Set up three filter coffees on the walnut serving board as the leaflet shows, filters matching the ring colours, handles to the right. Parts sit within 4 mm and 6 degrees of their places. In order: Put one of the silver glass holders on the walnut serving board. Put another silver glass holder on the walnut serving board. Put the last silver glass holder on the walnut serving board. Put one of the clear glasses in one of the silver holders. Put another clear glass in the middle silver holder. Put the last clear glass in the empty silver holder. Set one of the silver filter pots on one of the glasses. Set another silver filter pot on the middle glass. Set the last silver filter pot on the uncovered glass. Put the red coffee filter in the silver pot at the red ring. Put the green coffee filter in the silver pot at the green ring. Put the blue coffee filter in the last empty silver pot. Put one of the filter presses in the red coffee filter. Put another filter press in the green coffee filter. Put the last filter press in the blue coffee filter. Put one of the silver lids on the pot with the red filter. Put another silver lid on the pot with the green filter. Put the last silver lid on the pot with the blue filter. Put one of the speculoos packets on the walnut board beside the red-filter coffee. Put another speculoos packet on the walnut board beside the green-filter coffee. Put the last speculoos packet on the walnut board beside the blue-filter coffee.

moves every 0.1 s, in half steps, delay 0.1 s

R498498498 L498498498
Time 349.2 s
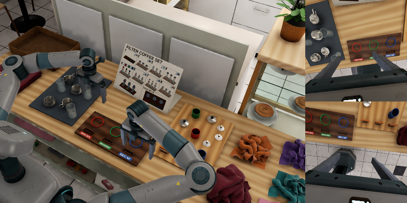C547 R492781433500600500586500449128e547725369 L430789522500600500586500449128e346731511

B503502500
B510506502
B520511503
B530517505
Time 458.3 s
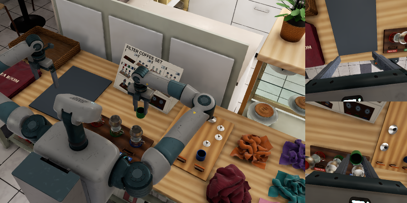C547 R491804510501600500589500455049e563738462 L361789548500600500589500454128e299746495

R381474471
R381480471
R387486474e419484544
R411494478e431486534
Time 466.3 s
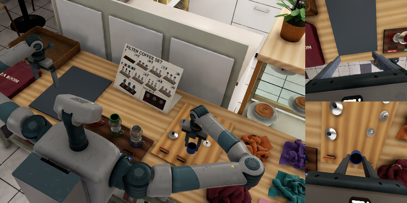C547 R559822469500600500589500455049e601751394 L361789548500600500589500454128e299746495

R383446528e476472601
R384446526e469470604
R381450527e460468611
R381450527e454468612
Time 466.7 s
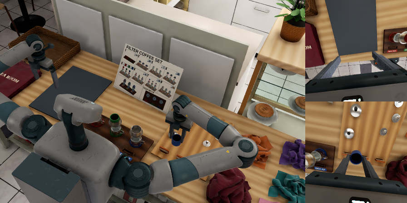C547 R539812474501600500589499455049e597746412 L361789548500600500589500454128e299746495

R379454527e448466610
R379454527e440464609
R379458527e432464608
R379462527
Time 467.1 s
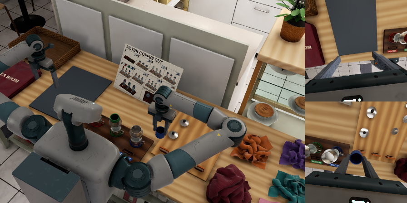C547 R517804479501600500589499455049e587739432 L361789548500600500589500454128e299746495

R379470527
R386480526
R411498519
R443512510
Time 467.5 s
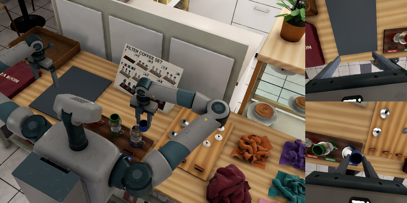C547 R495798485501600499589499455049e573733451 L361789548500600500589500454128e299746495

R473514503
hold
hold
hold
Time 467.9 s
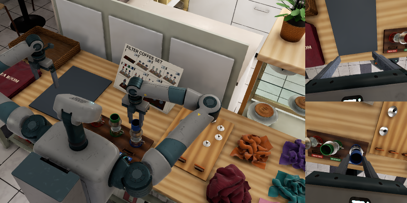C547 R488800486500600499589499455049e567734457 L361789548500600500589500454128e300746495

hold
R501506496
R499514496502500500500
R501520496
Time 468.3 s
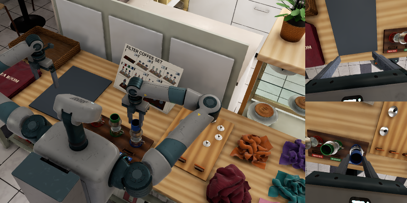C547 R488800486500600500589500455049e567735457 L361789548500600500589500454128e299746495

R501520496
R501520496e502508500
R500520498
R500522498
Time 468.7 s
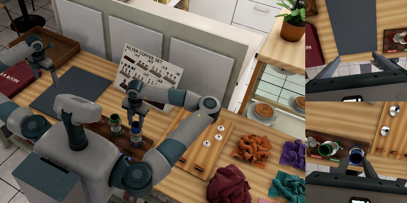C547 R488804486500600500589500455049e568737457 L361789548500600500589500454128e299746495

R500522498
R501518496
R501514496
R501508496
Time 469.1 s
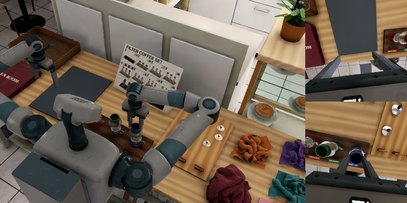C547 R488808486500600500589500455049e568739458 L361789548500600500589500454128e299746495

R500504498500500500515
hold
R500500498
hold
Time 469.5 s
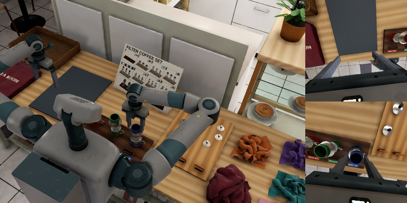C547 R487810486500600500589500455064e568740458 L361789548500600500589500454128e299746495

R501496496
R501482496
R505464497
R523442498
R545428498
